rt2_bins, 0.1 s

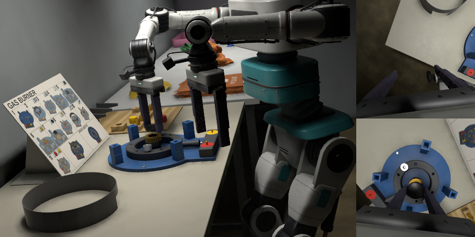R 488 -45 94, 0 0 -100, 35 -94 0, 57. L 449 410 177, 0 0 -100, 5 -100 0, 128. Base. Camera 867 1586 587, -26 -92 -28, -94 31 -14

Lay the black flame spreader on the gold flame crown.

0 128 128 128 128 128 128 162 128 128 128 128 128 128 0 128 128 128
